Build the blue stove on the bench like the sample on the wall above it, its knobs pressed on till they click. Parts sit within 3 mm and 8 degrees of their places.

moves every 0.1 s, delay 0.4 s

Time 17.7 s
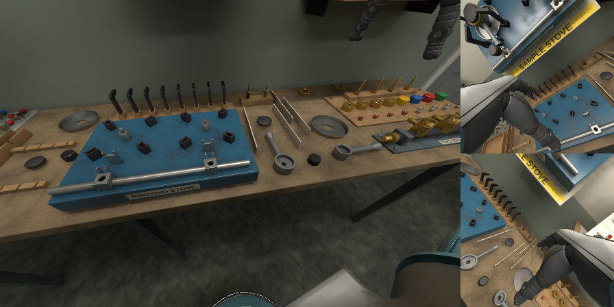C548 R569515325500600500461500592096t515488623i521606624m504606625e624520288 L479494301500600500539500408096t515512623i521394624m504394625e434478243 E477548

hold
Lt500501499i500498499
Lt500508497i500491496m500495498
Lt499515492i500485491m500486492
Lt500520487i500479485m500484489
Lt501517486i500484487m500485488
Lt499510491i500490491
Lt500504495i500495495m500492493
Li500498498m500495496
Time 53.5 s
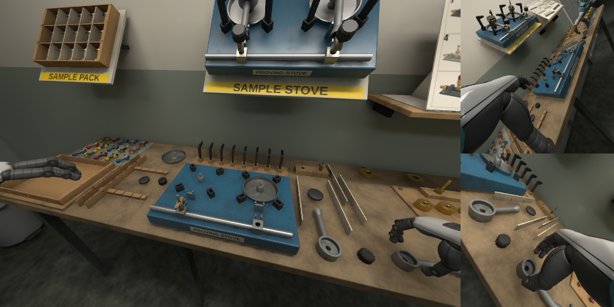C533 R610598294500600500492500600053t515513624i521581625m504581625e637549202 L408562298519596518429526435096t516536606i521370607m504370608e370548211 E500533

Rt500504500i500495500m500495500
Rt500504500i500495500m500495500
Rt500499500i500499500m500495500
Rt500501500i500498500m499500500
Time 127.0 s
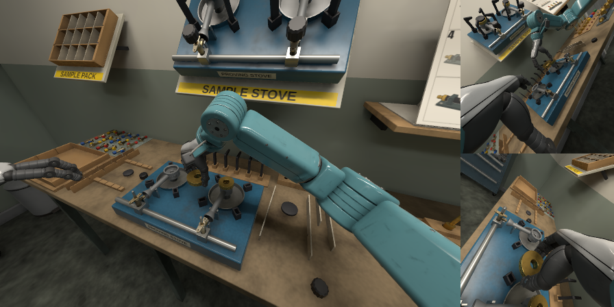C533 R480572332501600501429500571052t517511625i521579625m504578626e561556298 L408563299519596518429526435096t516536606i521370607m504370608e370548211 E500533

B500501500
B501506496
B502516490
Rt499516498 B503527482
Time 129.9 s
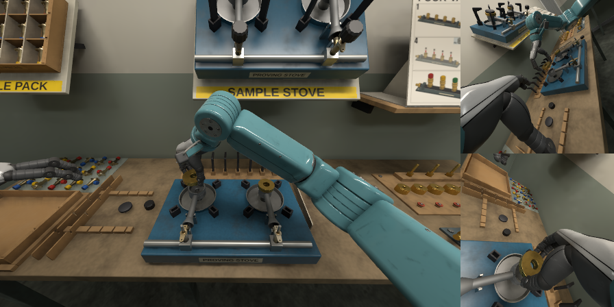C533 R478572333500600501429499570052t516511625i521579626m504578626e558556298 L408563299519596518429526435096t516536606i521370607m504370608e370548211 E500533

R501503500
R501501500
R500500500
hold
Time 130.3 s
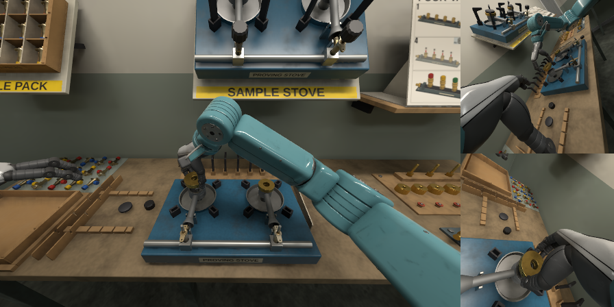C533 R478575333500600501429499570052t516511625i521579626m504578626e559558298 L408563299519596518429526435096t516536606i521370607m504370608e370548211 E500533

hold
hold
R500501501499501500500
R500503502498501500500
R500505502
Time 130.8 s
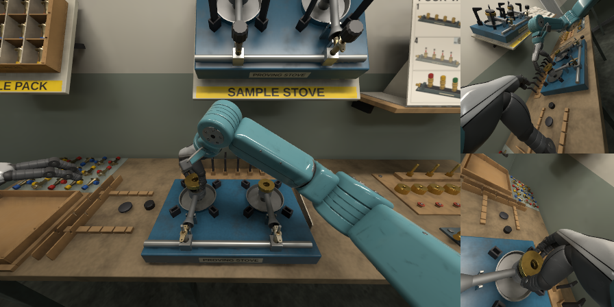C533 R478576333500600501429499570052t516511625i521579626m504578626e559559298 L408563299519596518429526435096t516536606i521370607m504370608e370548211 E500533

R500506502499500500500
R500509501
R500510500
R500506500
hold
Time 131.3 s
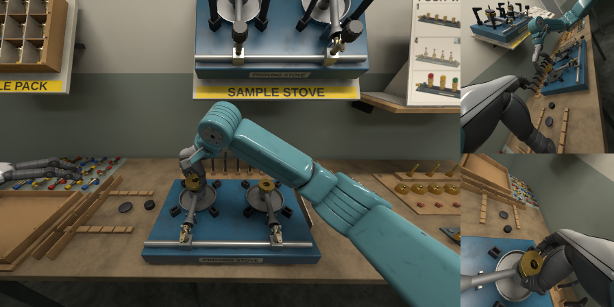C533 R478577334500600499430501571052t516511625i521579626m504578626e559559298 L408563299519596518429526435096t516536606i521370607m504370608e370548211 E500533

hold
Re503493502
Re509481504
Re512472505
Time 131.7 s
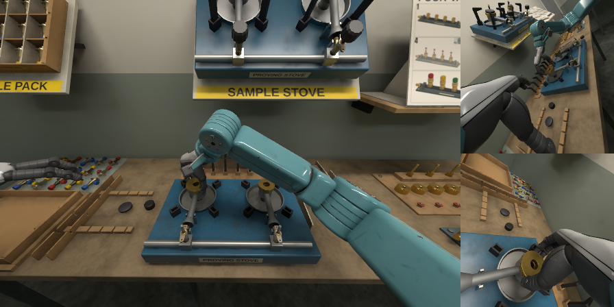C533 R478581334500600499430501571052t516511625i521579626m504578626e559561297 L408563299519596518429526435096t516536606i521370607m504370608e370548211 E500533

Re512470504
Re509468503
Re507467502
Re505467500
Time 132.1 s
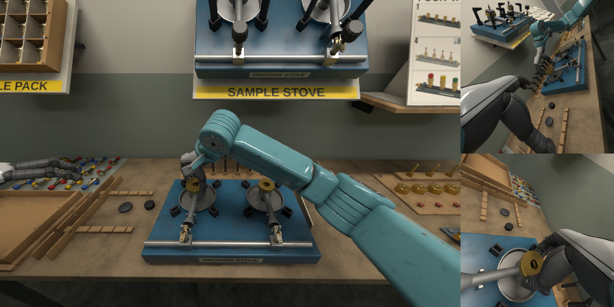C533 R478581334500600499430501571052t515511625i521579626m504578626e561558298 L408563299519596518429526435096t516536606i521370607m504370608e370548211 E500533

Re503474499
hold
hold
hold
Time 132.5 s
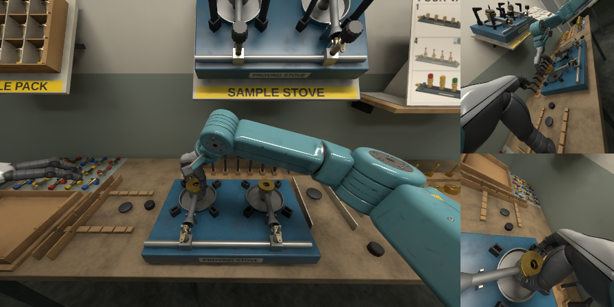C533 R478581334500600499430501571052t515511625i521579626m504578626e565544299 L408563299519596518429526435096t516536606i521370607m504370608e370548211 E500533

R500499500t500514499i499491499m501495499
R500498500t500506500i500496500m500498500
R500495500t500499500i500501500m499500500
R500490500t500499500m500501500
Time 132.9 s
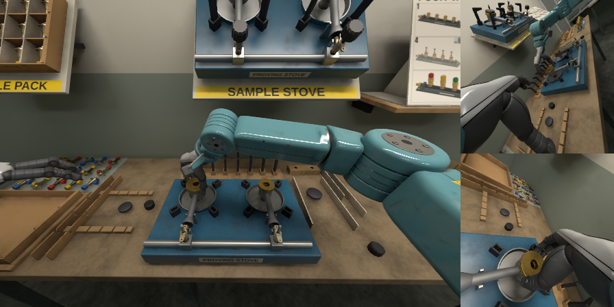C533 R478581334500600498430501571052t515511625i521579626m504578626e566537299 L408563298519596518429526435096t516536606i521370607m504370608e370548211 E500533

R501486500t500499500i500502500m500502500
R506486500t500498500i500502500m500503500
R520488503t500494500i500508500m500509500
R535490505t500492500i500510500m500511500
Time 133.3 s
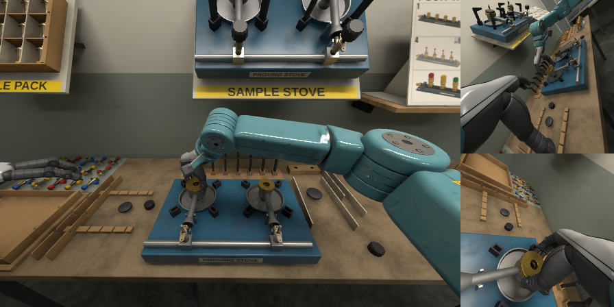C533 R478580334500600498430501571054t515510625i521580626m503578626e566537299 L408563298519596518429526435096t516536606i521370607m504370608e370548211 E500533

R546493507t500495500e540497494
R551496507e544499491
R553498507500500500500e545503488
R553500507501500500500e543505486
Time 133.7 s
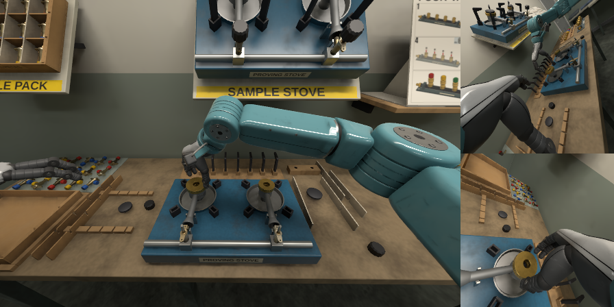C533 R480575334500600499429501571058t515508625i521582626m503581626e570535299 L408563299519596518429526435096t516536606i521370607m504370608e370548211 E500533

R553500507e542506483
R553501507500500500500e538506482
R553503507e536507480
R553504507500500500500e533508479
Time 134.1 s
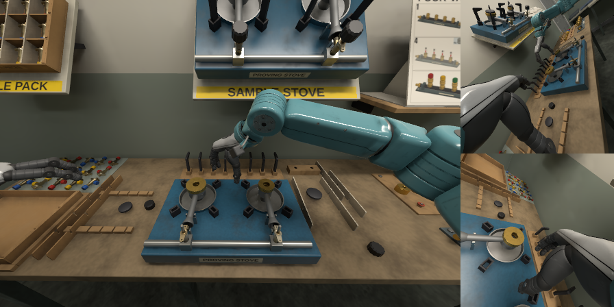C533 R503572338499600499430500571074t515502625i521591626m503591626e588535295 L408563299519596518429526435096t516536606i521370607m504370608e370548211 E500533

R553506507e530507478
R553508507
R552510507500500500500
R551513506
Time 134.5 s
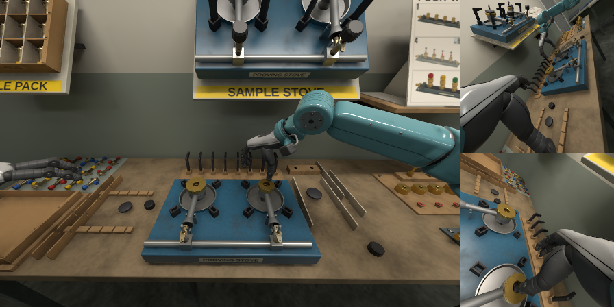C533 R527573341499600500430499571074t515502625i521591626m503591626e606538287 L408563299519596518429526435096t516536606i521370607m504370608e370548211 E500533

R551516506501500500500
R549519506
R546524506
R541529506e510508487
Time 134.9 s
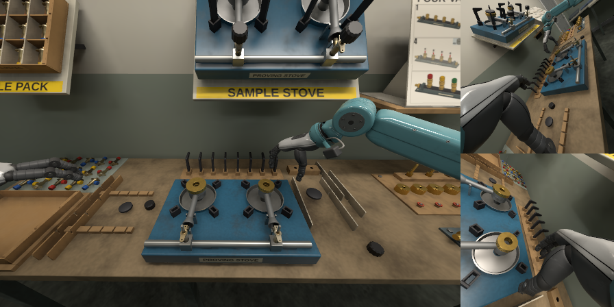C533 R550576344499600500429499571074t515502625i521591626m503591626e618542278 L408563299519596518429526435096t516536606i521370607m504370608e370548211 E500533

R529529504
R517526502
R507519501
R502512501
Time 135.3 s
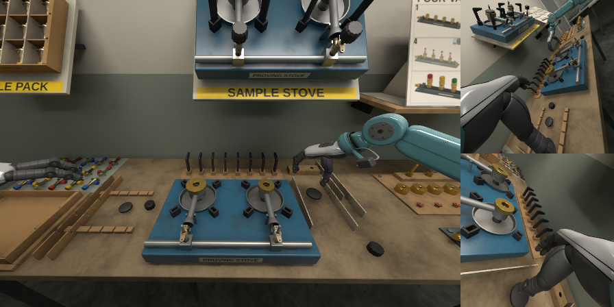C533 R569583347498600501429498571074t515502625i521591626m503591626e625547269 L408563299519596518429526435096t516536606i521370607m504370608e370548211 E500533

R500507500
R500503500
R500501500
hold
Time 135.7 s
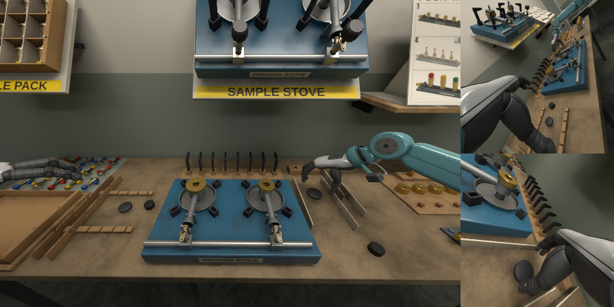C533 R580595348498600501429498571074t515502625i521591626m503591626e627550266 L408563298519596518429526435096t516536606i521370607m504370608e370548211 E500533

hold
hold
R500503500t500503500i500497500m501495500
R501506501
R501509501i500496500m500495500
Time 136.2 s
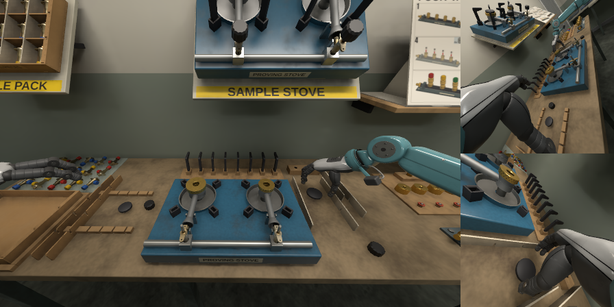C533 R580597348499600501429498571074t515502625i521591626m503591626e627550266 L408563299519596518429526435096t516536606i521370607m504370608e370548211 E500533

R501511501t500503500i500496500m500495500
R501512500i500496500m500495500
R500512500t500503500i500496500m500495500
R500509500t500503500i500496500m500494500
R500505501i500496500m500494500
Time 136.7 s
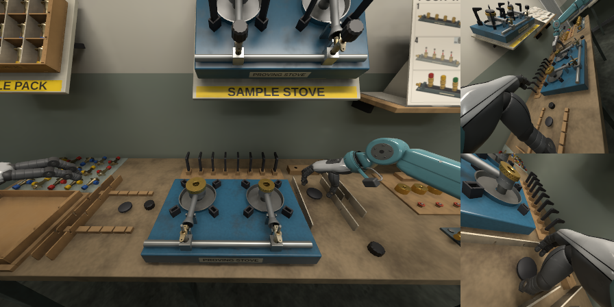C533 R580600348499600501429498571068t515505625i521588626m504586626e627551266 L408563299519596518429526435096t516536606i521370607m504370608e370548211 E500533

Rt500503500i500495500m500494500
Rt500503500i500495500m500494500
Rt500504500i500495500m500494500
Ri500494500m500499500
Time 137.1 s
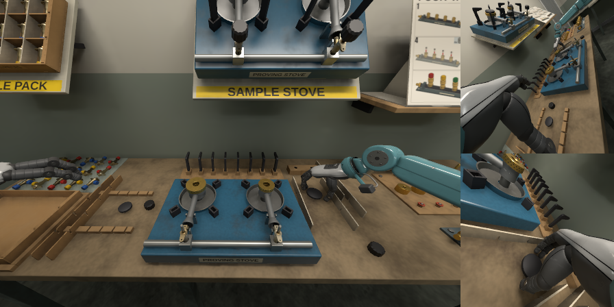C533 R580604348499600501429498571059t515508625i521583626m504580626e627553266 L408563299519596518429526435096t516536606i521370607m504370608e370548211 E500533

Rt500499499i500494499m500501499
Ri500494500
R500499500t500503500i500498500m500497499
R500495499t500511499i500496499m500495499
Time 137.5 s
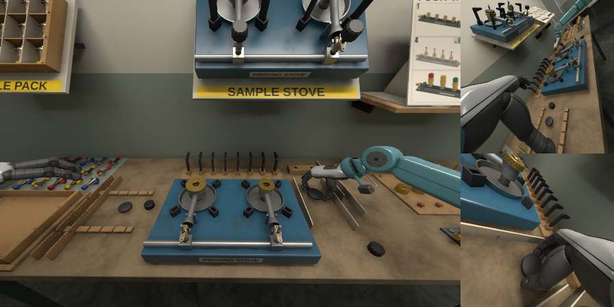C533 R580605349499600501429498571049t515511625i521577626m504573626e627553267 L408563299519596518429526435096t516536606i521370607m504370608e370548211 E500533

R498489499t501517499i500493498m500493499
R490475499t501516499i500491498
R480464499t501516498i499490498m500493498
R469461497e495484508
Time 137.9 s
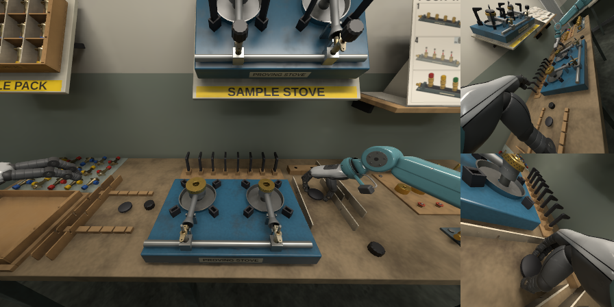C533 R580605348499600501429498571048t515509624i521572626m504573625e627553267 L408563298519596518429526435096t516536606i521370607m504370608e370548211 E500533

R461463496e491483513
R455468495e488486516
R453472495500500501500e485488518
R451475495e482488520
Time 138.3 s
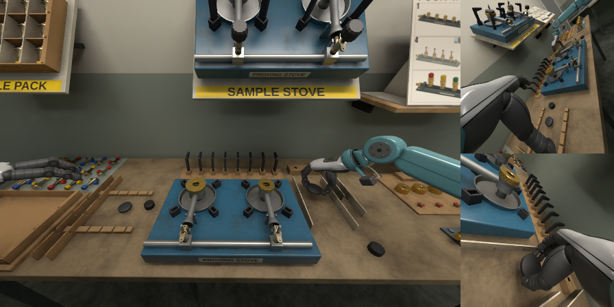C533 R576595348499600501429498571044t516512624i521572625m504571625e626550268 L408563298519596518429526435096t516536606i521370607m504370608e370548211 E500533

R450477494
R449481494
R448483493
R447486492
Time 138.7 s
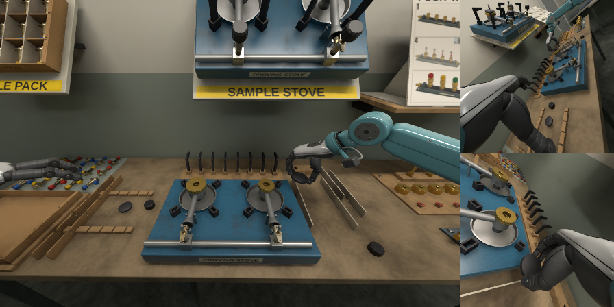C533 R558581346498600501430498571044t516512624i521572625m504571625e621544274 L408563299519596518429526435096t516536606i521370607m504370608e370548211 E500533

R447489492e468487520
R447493492e464488520
R446495491e463490518
R446498491
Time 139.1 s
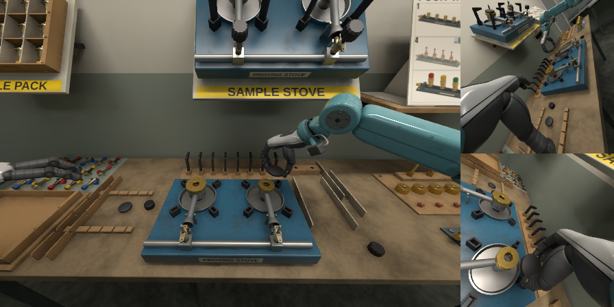C533 R535573343498600501430498571044t516512624i521572625m504571625e611539284 L408563299519596518429526435096t516536606i521370607m504370608e370548211 E500533

R446497491t499516498i500490498
R446500491
R448502491
R456504493e461496506
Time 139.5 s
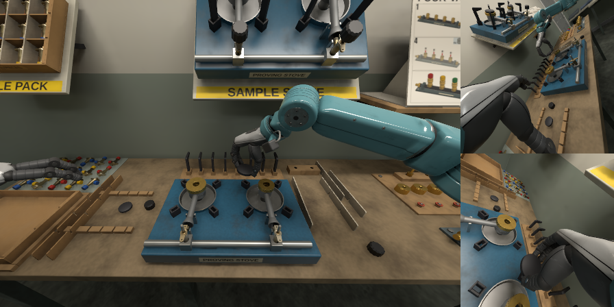C533 R512570339498600501430498571044t516512624i521572625m504571625e595535292 L408563299519597518429526435096t516536606i521370607m504370608e370548211 E500533

R467506494e471497503
R480507496
R490507498
R496505500
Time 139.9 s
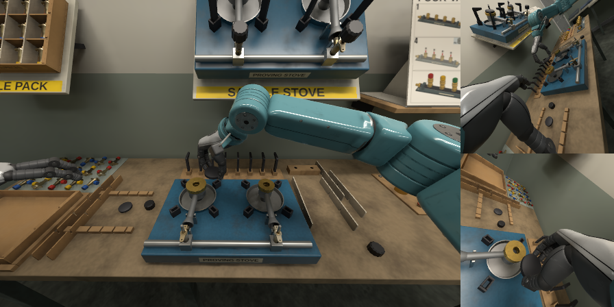C533 R489569335498600501430498571044t515513624i521572625m504571625e576533298 L408563299519596518429526435096t516536606i521370607m504370608e370548211 E500533

hold
hold
R500500500
hold
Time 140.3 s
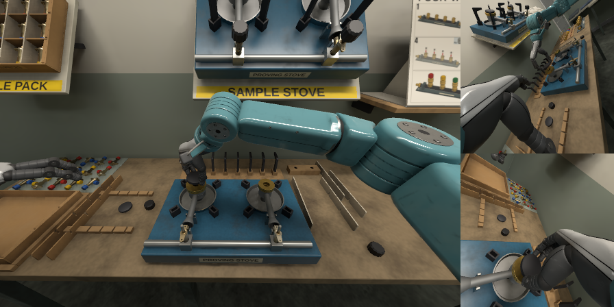C533 R479572333498600501430498571044t515513624i521572625m504571625e567533299 L408563299519596518429526435096t516536606i521370607m504370608e370548211 E500533

hold
Rt501516498
hold
R500500500500500499500
R499501500500500498500
R499502501500500498500
R499504501500500498500
R499505501
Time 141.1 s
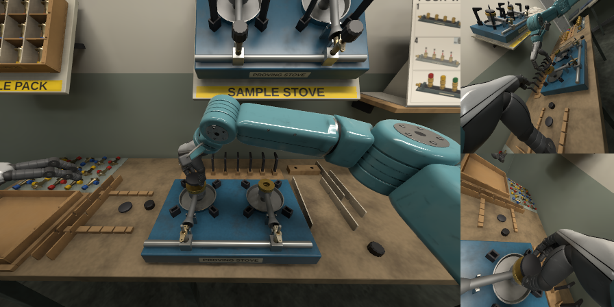C533 R478573334498600502429497571044t515513624i521572625m504571625e567533299 L408563299519596518429526435096t516536606i521370607m504370608e370548211 E500533

R500507501500500499500
R500508500
R500505500
hold
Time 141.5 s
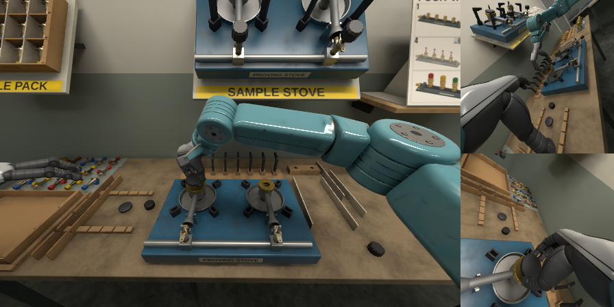C533 R478574334501600501429499571044t515513624i521572625m504571625e565533299 L408563299519596518429526435096t516536606i521370607m504370608e370548211 E500533

hold
Rt501512499i500492499m501495499
R500498500t500504500i500497500m500498500
R500493500t500499500i500501500m500501500
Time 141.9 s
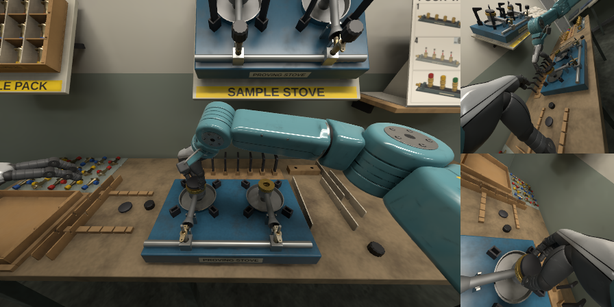C533 R478577334501600501429500571044t515513624i521572625m504571625e565535299 L408563299519596518429526435096t516536606i521370607m504370608e370548211 E500533

R501489499t500499500i500501500m500501500
R507488498t500499500i500502500m500502500
R516489496t500496500i500507500m500508500
R532491491t500492500i500513500m500514500
R547495487t500494500e548497493
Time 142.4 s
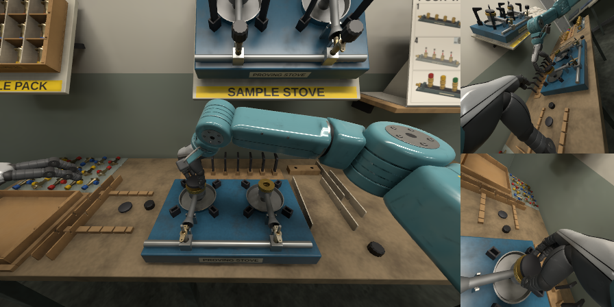C533 R478575334501600502429500571047t515511624i521573626m504572626e565534299 L408563299519596518429526435096t516536606i521370607m504370608e370548211 E500533

R554500485t500499500e554500489
R554503485499500500500e553503485
R554504485e552505481
R554504485e550506477
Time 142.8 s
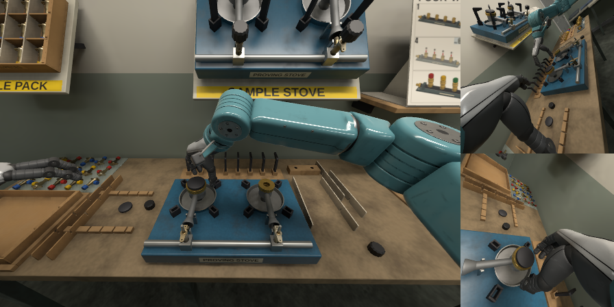C533 R485571332501600502429500571058t515507624i521580626m504580626e573532298 L408563299519596518429526435096t516536606i521370607m504370608e370548211 E500533

R554505485e550507472
R554504485499500500500
R554504485
R553504484
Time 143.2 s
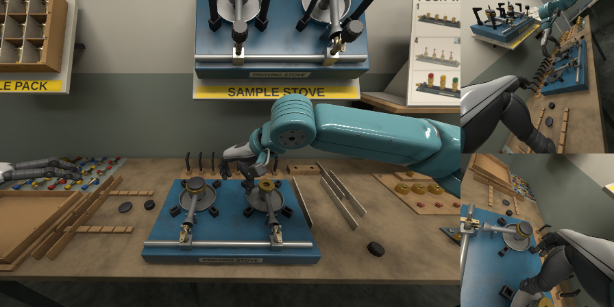C533 R511572325501600502429499571065t515506624i521586626m504586625e596533292 L408563299519596518429526435096t516536606i521370607m504370608e370548211 E500533

R553504485
R554504485
R554505485
R553506485
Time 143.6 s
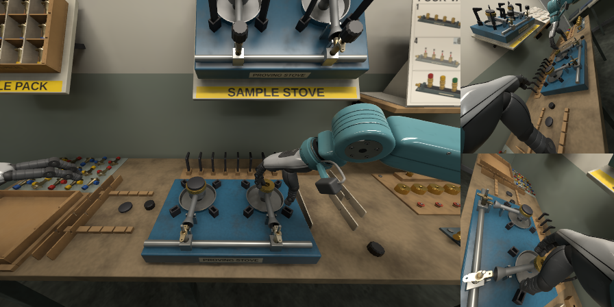C533 R535574319500600501430499571065t515506624i521586626m504586625e617537278 L408563299519596518429526435096t516536606i521370607m504370608e370548211 E500533

R552507486499500500500
R552509486
R552512486
R552515486
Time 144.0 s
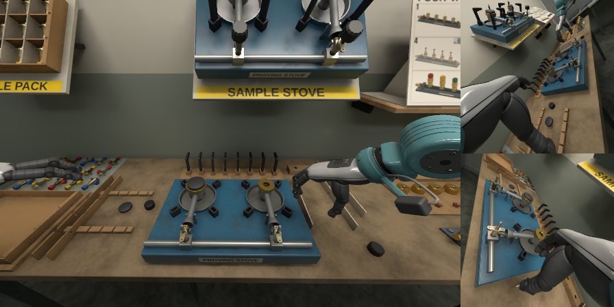C533 R558576312500600501429499571065t515506624i521586626m504586625e633541257 L408563299519596518429526435096t516536606i521370607m504370608e370548211 E500533

R549521487
R544527488e502503467
R531530491
R519529495
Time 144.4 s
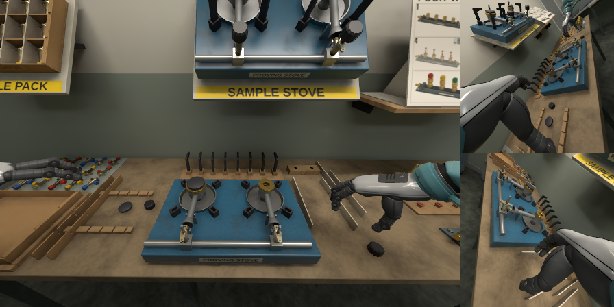C533 R581580306500600501430499571065t515506624i521586626m504586625e640543235 L408563299519596518429526435096t516536606i521370607m504370608e370548211 E500533

R509522497
R504514499
R501508500
hold
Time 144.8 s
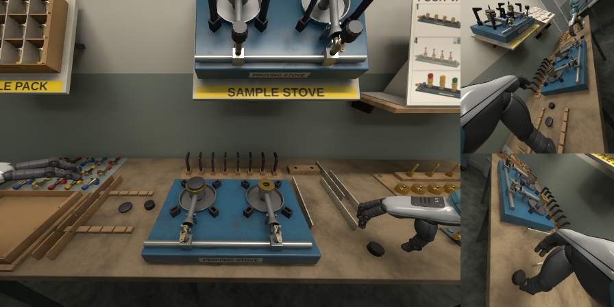C533 R597592301500600501430499571065t515506624i521586626m504586625e640544219 L408563299519596518429526435096t516536606i521370607m504370608e370548211 E500533

R499501500
hold
R500500500
hold
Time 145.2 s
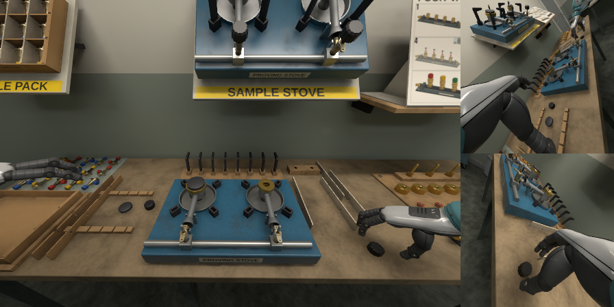C533 R599597301500600501430500571065t515506624i521586626m504586625e640544218 L408563299519596518429526435096t516536606i521370607m504370608e370548211 E500533

hold
R500502500t500503500i500498500m500497500
R500503500t500506500i500496500m500495500
R501506500i500496500m500495500
R501508499t500505500i500496500m500495500
R501510499t500504500i500495500m500495500
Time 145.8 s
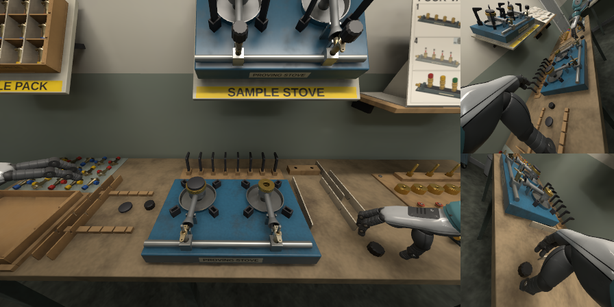C533 R599598301500600501430500571065t515506624i521586626m504586625e640544218 L408563299519596518429526435096t516536606i521370607m504370608e370548211 E500533

R500510500t500504500i500495500m500495500
R500510500t500504500i500495500m500495500
R500509500t500504500i500495500m500495500
R500507500t500504500i500494500m500495500
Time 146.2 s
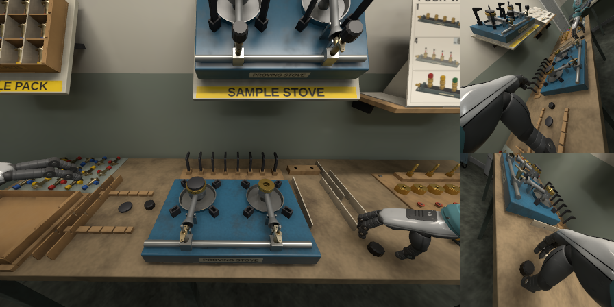C533 R599600301500600500429500571055t515512624i521582626m504581626e640544218 L408563299519596518429526435096t516536606i521370607m504370608e370548211 E500533

Rt500504500i500494500m500495500
R500501500t500504500i500494500m500495500
Rt500504500i500494500m500495500
Rt500505500i500494500m500494500
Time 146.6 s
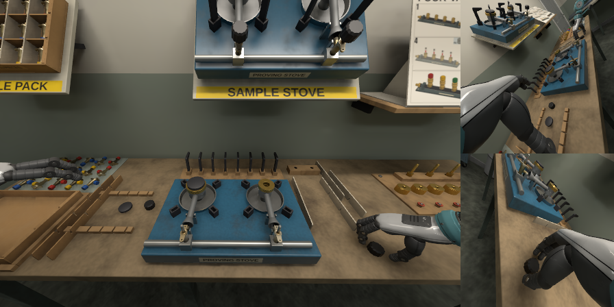C533 R599604301500600500430500571044t515516624i521576626m504574626e640544219 L408563299519596518429526435096t516536606i521370607m504370608e370548211 E500533

Rt500505500i500494500m500494500
Rt500505500i500494500m500494500
Rt500503499i500497499m500499499
Rt500510498i500494498m500498499
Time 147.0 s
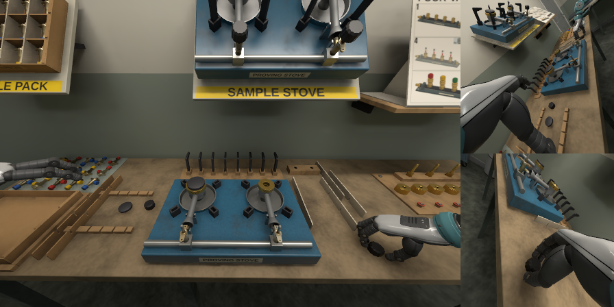C533 R599605301500600501430500571032t515521624i521568626m504568626e640544219 L408563299519596518429526435096t516536606i521370607m504370608e370548211 E500533

Rt501516496i499491497m500497498
Rt501517496i499490497m501495498
Rt501515497m501494498
R500497500t501512498i500492498
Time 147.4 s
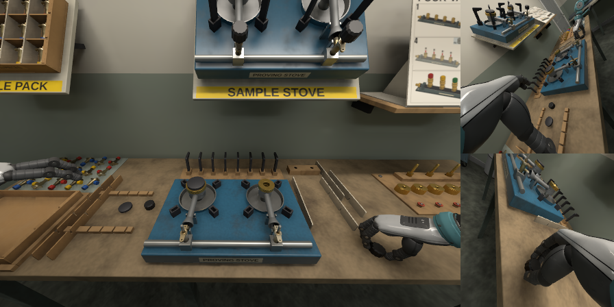C533 R599605301500600501430500571027t515522625i521564626m504564626e640544219 L408563299519596518429526435096t516536606i521370607m504370608e370548211 E500533

R499491500500499501500
R493478500500498501500m500495498
R485467500500496500500t501513497
R474464499500494500500
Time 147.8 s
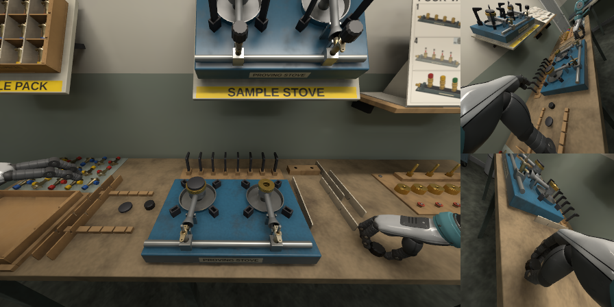C533 R599605301500600501430500571025t515524624i521564626m504564625e640544219 L408563299519596518429526435096t516536606i521370607m504370608e370548211 E500533

R466465499500492500500
R461469498500491501500
R457473498500490501500
R454477498500489500500
